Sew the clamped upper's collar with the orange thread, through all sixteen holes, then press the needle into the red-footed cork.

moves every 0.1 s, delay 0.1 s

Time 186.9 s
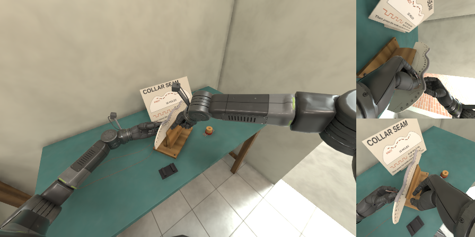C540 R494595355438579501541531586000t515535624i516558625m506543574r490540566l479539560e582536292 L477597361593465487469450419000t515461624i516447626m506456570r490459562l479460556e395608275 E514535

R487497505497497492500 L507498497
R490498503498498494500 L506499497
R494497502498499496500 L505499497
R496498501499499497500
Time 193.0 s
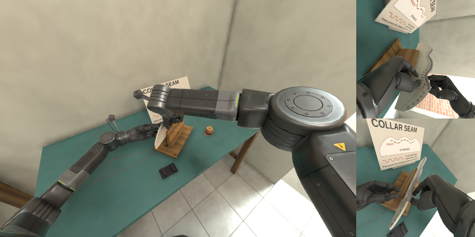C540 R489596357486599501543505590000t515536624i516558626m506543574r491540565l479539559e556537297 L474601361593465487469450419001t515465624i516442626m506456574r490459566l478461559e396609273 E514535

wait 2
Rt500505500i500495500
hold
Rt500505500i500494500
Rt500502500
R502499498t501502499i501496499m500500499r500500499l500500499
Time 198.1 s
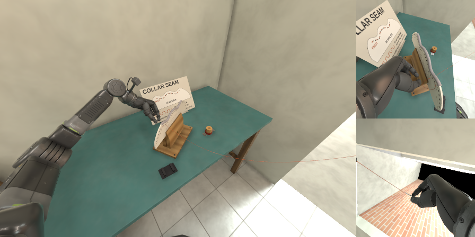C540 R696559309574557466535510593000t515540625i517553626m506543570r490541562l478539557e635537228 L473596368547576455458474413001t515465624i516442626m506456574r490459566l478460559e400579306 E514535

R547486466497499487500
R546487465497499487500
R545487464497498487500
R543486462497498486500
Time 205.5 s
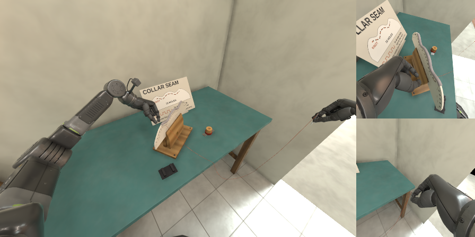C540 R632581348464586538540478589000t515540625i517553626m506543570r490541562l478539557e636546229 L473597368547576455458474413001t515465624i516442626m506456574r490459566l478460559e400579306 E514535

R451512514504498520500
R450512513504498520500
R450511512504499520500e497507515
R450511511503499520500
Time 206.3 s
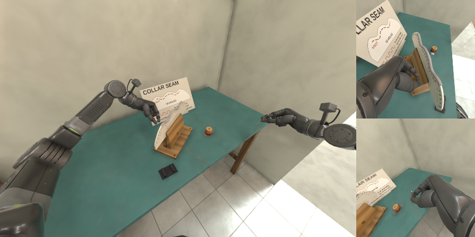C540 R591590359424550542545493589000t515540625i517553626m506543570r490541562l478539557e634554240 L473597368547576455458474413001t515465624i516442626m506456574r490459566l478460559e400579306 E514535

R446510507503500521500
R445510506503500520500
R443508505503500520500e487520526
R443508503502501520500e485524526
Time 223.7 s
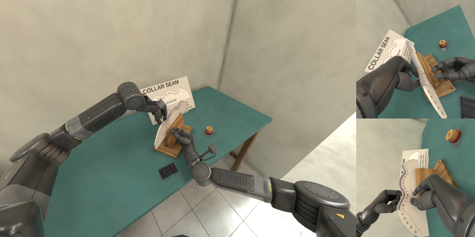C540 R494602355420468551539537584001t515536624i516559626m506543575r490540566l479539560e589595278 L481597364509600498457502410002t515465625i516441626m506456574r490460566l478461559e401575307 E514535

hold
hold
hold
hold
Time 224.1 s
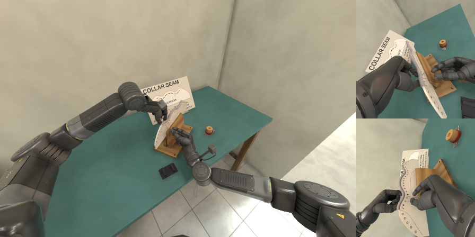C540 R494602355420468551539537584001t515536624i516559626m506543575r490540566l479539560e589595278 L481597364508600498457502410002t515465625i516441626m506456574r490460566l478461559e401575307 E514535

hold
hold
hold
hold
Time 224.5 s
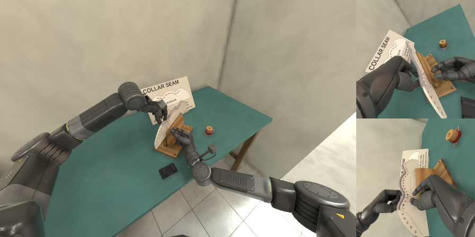C540 R494602355420468551539537584001t515536624i516559626m506543575r490540566l479539560e589595278 L481597364508600498457502410002t515465625i516441626m506456574r490460566l478461559e401576307 E514535

hold
hold
hold
hold
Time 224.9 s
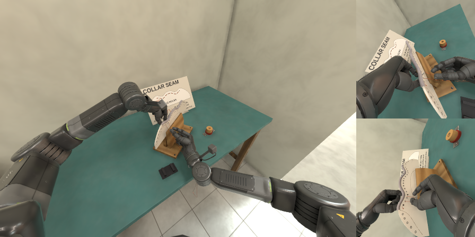C540 R494602355420468551539537584001t515536624i516559626m506543575r490540566l479539560e589595278 L481597364508600498457502410002t515465625i516441626m506456574r490460566l478461559e401576307 E514535

hold
hold
hold
hold
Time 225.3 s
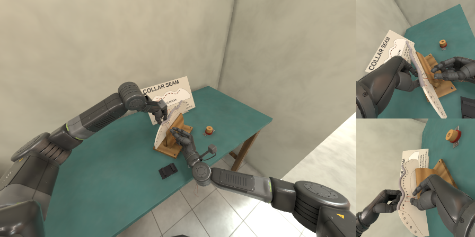C540 R494602355420468551539537584001t515536624i516559626m506543575r490540566l479539560e589595278 L481597364508600498457502410002t515465625i516441626m506456574r490460566l478461559e401576307 E514535

hold
hold
hold
hold
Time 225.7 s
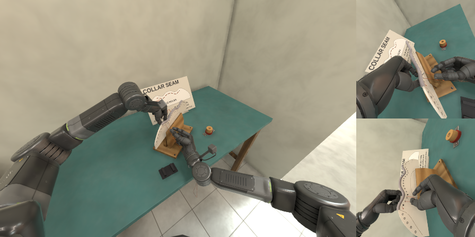C540 R494602355420468551539537584001t515536624i516559626m506543575r490540566l479539560e589595278 L481597364508600498457502410002t515465625i516441626m506456574r490460566l478461559e401576307 E514535

L501499498
Lt500495500i500504500
Lt500493500i501506500
Lt500493499i501507499
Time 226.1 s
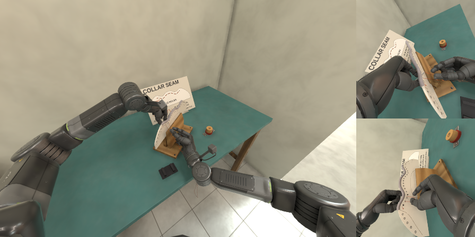C540 R494602355420468551539537584001t515536624i516559626m506543575r490540566l479539560e589595278 L481597363508600498457502410000t515463625i516443626m506456574r490460566l478461559e401576307 E514535

Li501505499
Lt500496498i500505498m500500499r500500499l501500499
L499499500m500500498r500500498l501500498
L497500501m500500497
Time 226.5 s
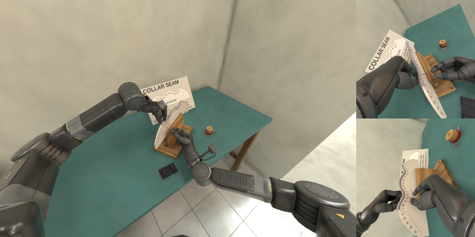C540 R494602355420468551539537584001t515536624i516559626m506543575r490540566l479539560e589595278 L481597363508600498457502410000t515460624i516447626m506456573r490460565l479461559e401576307 E514535

R505498498500501503500 L494500502r500500498
R509496498500501507500 L492500503
R508495502501501513500 L490500504
R504493506502500517500 L487501505500500500500
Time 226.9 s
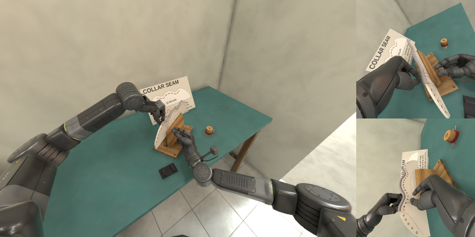C540 R496601355423463552537540584001t515536624i516559626m506543575r490540566l479539560e590597276 L478598365508600498457502410000t515460624i516447625m506456571r490460563l479461557e400575306 E514535

R502494508502498519500e488513495 L481501507
R504494507503496519500e491509496 L473500507499500500500
R506495505503492517500 L461499502497499502500
R507497502503487512500 L450499494494499504500
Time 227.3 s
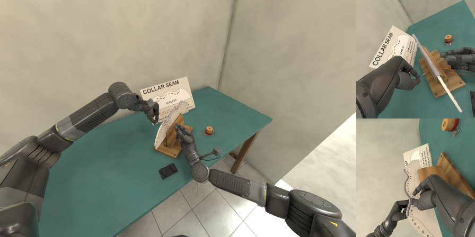C540 R498599358433443548523545586001t515536624i516559626m506543575r490540566l479539560e586602274 L469599368508600497457501410000t515460624i516447625m506456571r490460563l479461557e396575303 E514535

R507497500502484504500 L443498489493499505500
R505498498500482497500 L440498487493498506500
R503498498499483491500 L440499486493498506500
R502498499498485487500 L440498486493498507500
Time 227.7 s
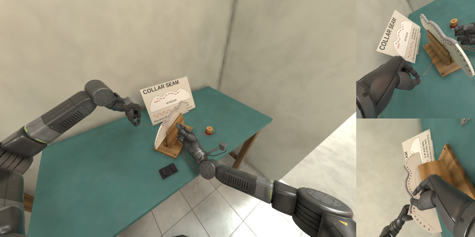C540 R499598358426440531502544590001t515536624i516559626m506543575r490540566l479539560e590599275 L446599364501599488459490409000t515460624i516447625m506456571r490460563l479461557e385569294 E514535

R502497501498487485500 L440498485493499507500
R502497501498489483500e514466511 L440497484494499507500
R501497501499491482500 L440496483494499506500
R501496502499493481500 L441495483494498506500
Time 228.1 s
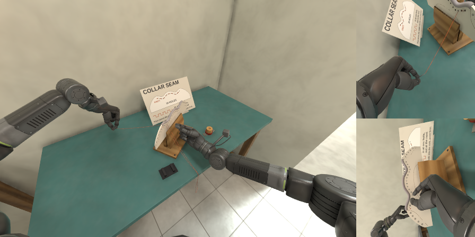C540 R499599358411458519497547588001t515536624i516559626m506543575r490540566l479539560e597587278 L422598358493598480462478410000t515460624i516447625m506456571r490460563l479461557e376562283 E514535

R501495502499493481500 L441495482494498507500
R502494502500494481500 L442494481495499507500
R502495501500494480500 L442493479495499507500
R500495500500494480500 L443492478495499507500
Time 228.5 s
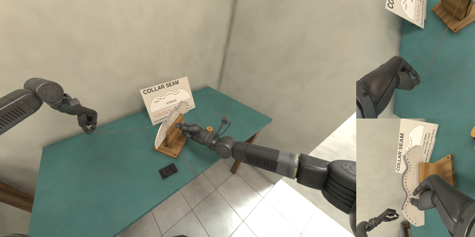C540 R499598359402483511502548588001t515536624i516559626m506543575r490540566l479539560e600575281 L398597350485595472466468411000t515460624i516447625m506456571r490460563l479461557e371555272 E514535

R500494500500495480500e501481505 L443492477495499508500
R501495500500495480500e500489503 L443491476496499508500t502496499m500500499l500500499
R503495500500496480500e499491503 L444490475496500508500
R502494498499496481500 L445488474496500508500e497487479
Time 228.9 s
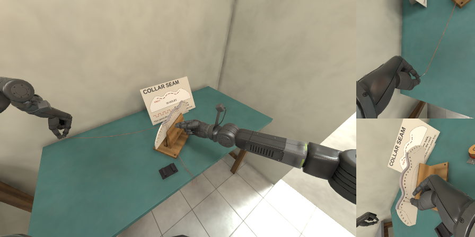C540 R499598359401511504509547588001t515536624i516559626m506543575r490540566l479539560e601568283 L374594341476591466471460413000t515460624i516447625m506456570r491460563l479460557e368547262 E514535

R501495498499497481500 L447488473497500508500
R501495498499497480500 L446487472497499508500
R501496497499497479500 L447486470497499509500
R501496497499498480500 L448485469497499509500
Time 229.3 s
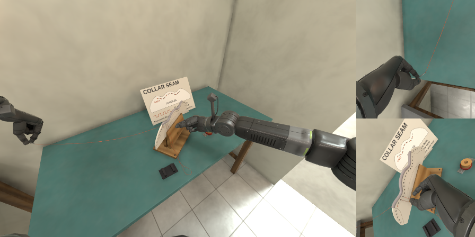C540 R500598359407537500517544588001t515536624i516559626m506543575r490540566l479539560e600559285 L352589331467586461476453415000t516460624i516447625m506456570r491460563l479461556e367541254 E514535

R500496497499500480500 L450484468497500509500
R500496498499501480500e482469509 L450483467498500509500
R499496499500503481500 L451482466498500509500
R498497500501504482500 L452482465498500509500
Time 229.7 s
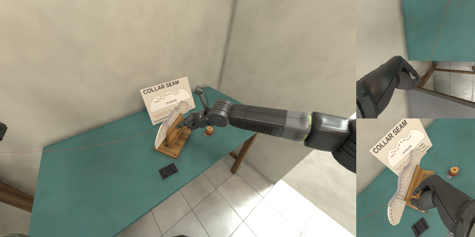C540 R500597358421561499529539587001t515536624i516559626m506543575r490540566l479539560e595548289 L331583318457580458483448417000t516460624i516447625m506456570r491460563l479461556e368535246 E514535

R497498501501505485500 L453481464498500509500t500496499
R497498501501504490500 L455480463499499509500
R499499501501503495500 L456480462499499510500
R500499500500501498500 L457480460498499510500
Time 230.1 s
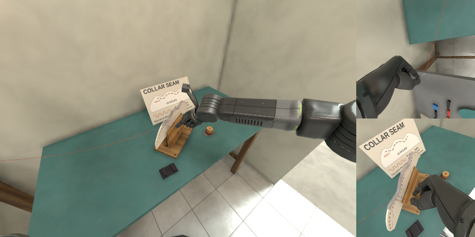C540 R500597359433574504541532586001t515536624i516559626m506543575r490540566l479539560e587540291 L312576303448574456490444418000t515460624i516447625m506456570r491460563l479461556e369531239 E514535

L458480459498499511500
L459481458498499511500
L459482457498499512500
L460482456498499512500
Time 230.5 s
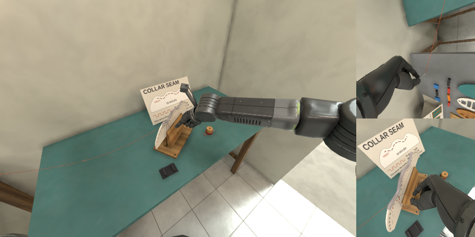C540 R500597359434575504541531585001t515536624i516559626m506543575r490540566l479539560e586539292 L294568287439564454500441419000t515460624i516447625m506456570r491460563l479461556e370529233 E514535

L462483455497499512500
L463483455497498513500
L464483454496498513500
L465483453496498514500
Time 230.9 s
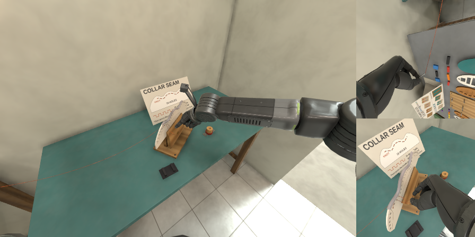C540 R500597359434575504541531585001t515536624i516559626m506543575r490540566l479539560e586539292 L278561269430551450512439421000t515460624i516447625m506456570r491460563l479461556e371528228 E514535

L466483452495497514500
L468483450495497515500
L470482451495497515500
L472481449495497516500
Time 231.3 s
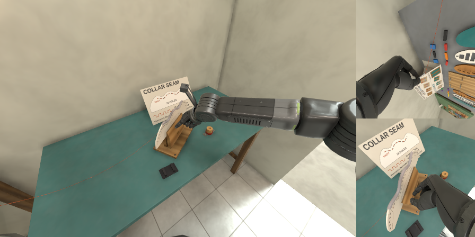C540 R500597359434575504541531585001t515536624i516559626m506543575r490540566l479539560e586539292 L264555249424534444526438426000t515460624i516447625m506456570r491460563l479461556e372529223 E514535

L474480448496497516500
L477480448497497516500
L481481449497497516500
L485482452498497515500
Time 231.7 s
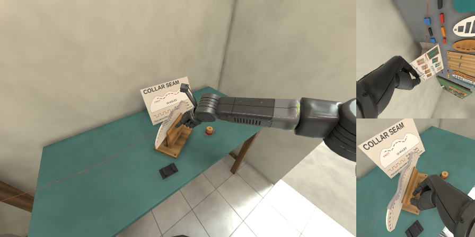C540 R500597359434575504541531586001t515536624i516559626m506543575r490540566l479539560e586539292 L253546228422514440543442431000t515460624i516447625m506456570r491460563l479461556e373531219 E514535

L490485460499497512500
L494489472499498509500
L498494486
L501496495500499502500
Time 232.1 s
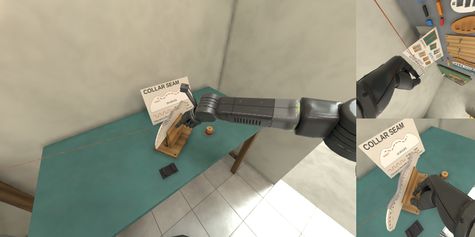C540 R500597359434575504541531586001t515536624i516559626m506543575r490540566l479539560e586539292 L249541213423501437553448434000t515460624i516447625m506456570r491460563l479461556e374534215 E514535

hold
hold
hold
L502499501
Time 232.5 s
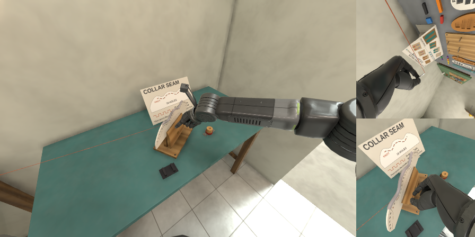C540 R500597359434575504541531585001t515536624i516559626m506543575r490540566l479539560e586539292 L249541212423501436554448434000t515460624i516447625m506456570r491460563l479461556e374534215 E514535

hold
R502501501 L502499503
R502501502 L503498504
L503498504
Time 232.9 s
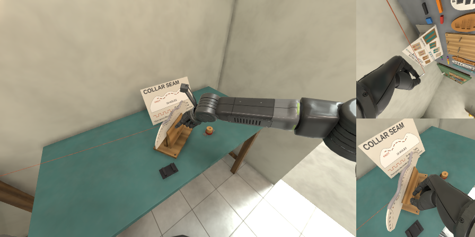C540 R500597359434575504541531586001t515536624i516559626m506543575r490540566l479539560e586539292 L249541213423501436554448434000t515460624i516447625m506456570r491460563l479461556e374534215 E514535

hold
hold
hold
hold
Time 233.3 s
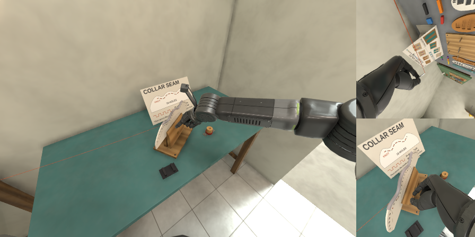C540 R500597359434575504541531586001t515536624i516559626m506543575r490540566l479539560e586540292 L249541213423501436554448434000t515460624i516447625m506456570r491460563l479461556e374534215 E514535

hold
hold
hold
hold
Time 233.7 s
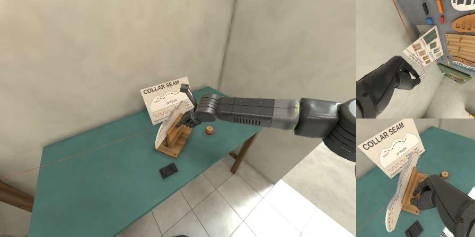C540 R500597359434575504541531586001t515536624i516559626m506543575r490540566l479539560e586540292 L249541213423501436554448434000t515460624i516447625m506456570r491460563l479461556e374534215 E514535

L497497498
L493496496
L492496495
L493497496
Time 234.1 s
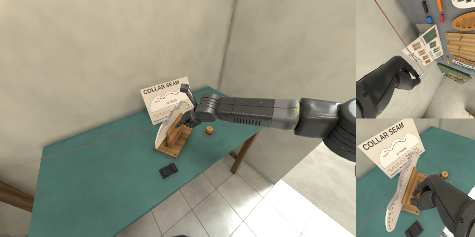C540 R500597359434575504541531586001t515536624i516559626m506543575r490540566l479539560e586540292 L246540212423501436554448434000t515460624i516447625m506456570r491460563l479461556e372535218 E514535

hold
L501498501
L507497509501501497500
L512497518503502492500
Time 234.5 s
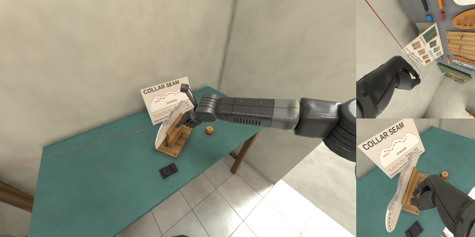C540 R500597359434575504541531585001t515536624i516559626m506543575r490540566l479539560e586540292 L245540211423501436554448434000t515460624i516447625m506456570r491460563l479461556e370536224 E514535

L518497530505504487500
L523497540506505484500
L530497548507505482500e504481505
L536498553507504480500e504479509
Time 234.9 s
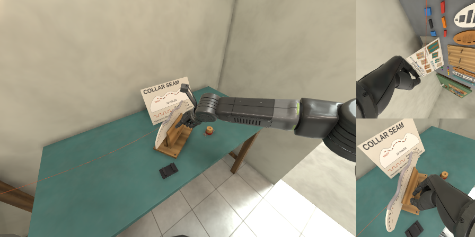C540 R500597359434575504541531586001t515536624i516559626m506543575r490540566l479539560e586540292 L251540224421520441540444427000t515460624i516447625m506456570r491460563l479461556e372532223 E514535

L540499554506504479500
L541500554506503480500
L542502553505502481500
L543505553504501481500
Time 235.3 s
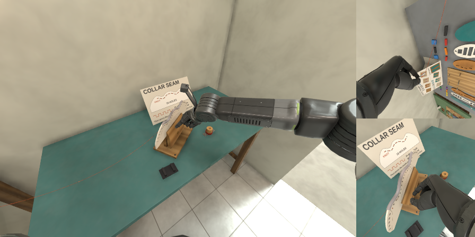C540 R500597359434575504541531586001t515536624i516559626m506543575r490540566l479539560e586539292 L266541245428546448520442421000t515460624i516447625m506456570r491460563l479461556e373524226 E514535

L544507551503499481500
L546509551503498482500e500490520
L546512550503497483500
L546513547502496483500
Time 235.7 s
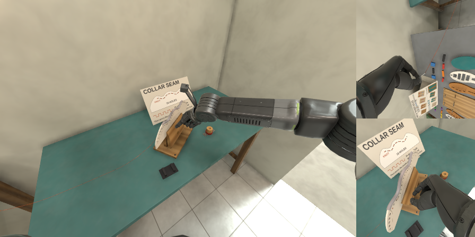C540 R500597359434575504541531585001t515536624i516559626m506543575r490540566l479539560e586539292 L284545266442564450506442419000t515460624i516447625m506456570r491460563l479461556e374520232 E514535

L547515547502496483500
L547517545501495484500
L548518544501495485500
L548519542500495485500e498503519
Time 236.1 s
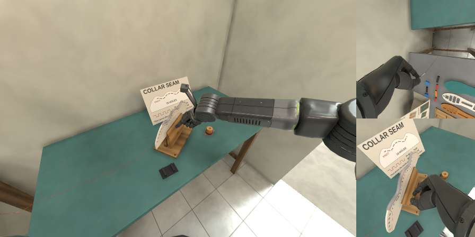C540 R500597359434575504541532585001t515536624i516559626m506543575r490540566l479539560e586539292 L303552284460576448498443418000t515460624i516447625m506456570r491460563l479461556e373519238 E514535

L549519540500494486500e498503519
L550521539500494486500e497506519
L551522537500494486500
L551523535499493486500
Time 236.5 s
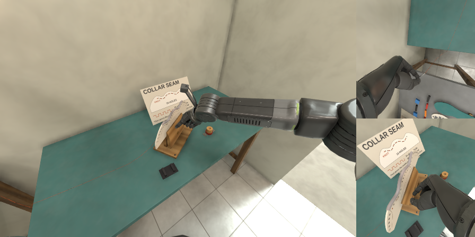C540 R500598359434575504541532585001t515536624i516559626m506543575r490540566l479539560e586540292 L323561301479582446493444418000t515460624i516447625m506456570r491460563l479461556e373520245 E514535

L552524533499492486500
L552524531499492486500
L553525530499492486500
L554526529498491485500e497517518
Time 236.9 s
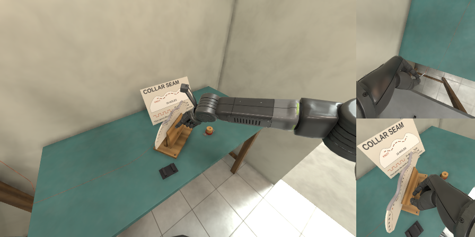C540 R500597359434575504541532585001t515536624i516559626m506543575r490540566l479539560e586539292 L344571314501582443491444418000t515460624i516447625m506456570r491460563l479461556e371525251 E514535

L554527528498491485500
L555527527498490485500
L555526526498489485500
L555525525498489485500
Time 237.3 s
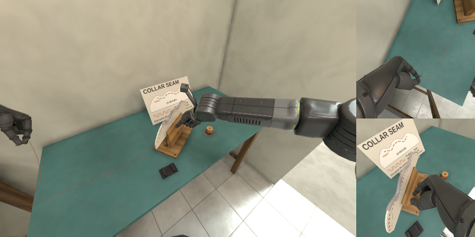C540 R500597359434575504541532585001t515536624i516559626m506543575r490540566l479539560e586539292 L367582325525578442490443419000t515460624i516447625m506456570r491460563l479461556e370532258 E514535

L556524525498489484500
L556523525498488483500
L557522525497488483500
L558520524497488482500
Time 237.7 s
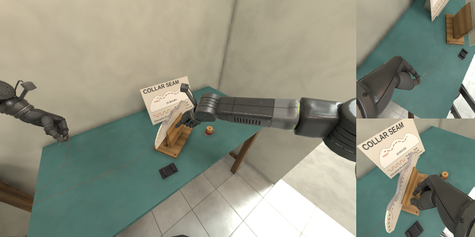C540 R500597359434575504541532585001t515536624i516559626m506543575r490540566l479539560e586539292 L389591335550567445490442419000t515460624i516447625m506456570r491460563l479461556e369543264 E514535

L559517524497488481500
L557514524497488480500
L555512523497489480500
L554509523497489480500
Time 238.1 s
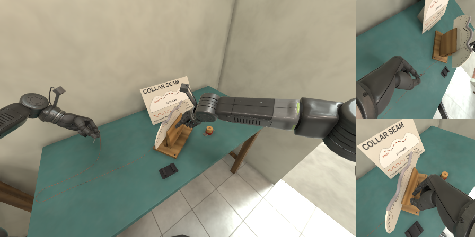C540 R500597359434575504541532585001t515536624i516559626m506543575r490540566l479539560e586539292 L413598346573548452487441420000t515460624i516447625m506456570r491460563l479461556e370556270 E514535

L552506523497490480500
L549504522497490480500
L547503522497490479500
L545502520497490479500
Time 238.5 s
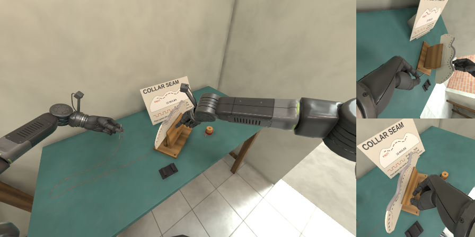C540 R499597359434575504541532585001t515536624i516559626m506543575r490540566l479539560e586539291 L434600356589523462481442421000t515460624i516447625m506456570r491460563l479461556e374569276 E514535

L543500519497490479500
L541499518497491479500
L539499516497491479500
L537499514497491479500
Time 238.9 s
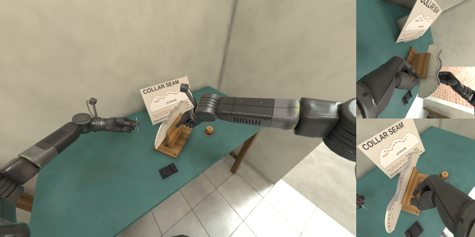C540 R499597359434575504541532585001t515536624i516559626m506543575r490540566l479539560e586539291 L451599364596494473474445421000t515460624i516447625m506456570r491460563l479461556e381582280 E514535

L535498512496491479500e524538500
L533497510495491479500e530543497
L530497507494491480500e532543494
L527497505493492480500
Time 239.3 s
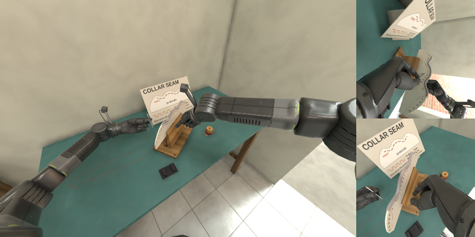C540 R499597359434575504541532585001t515536624i516559626m506543575r490540566l479539560e586539291 L464598370593465486468448420000t515460624i516447625m506456570r491460563l479461556e390598281 E514535

L522497503493493482500e527532491
L517497501494494485500e525527491
L512498500495495488500
L508498499497496491500
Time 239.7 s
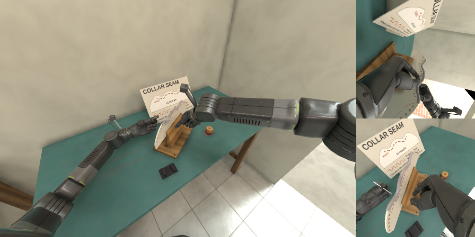C540 R499597359434575504541532585001t515536624i516559626m506543575r490540566l479539560e585539292 L472597372583444498464449422000t515460624i516447625m506456570r491460563l479461556e401611277 E514535

L504498499
hold
L501498499500500500500
hold
hold
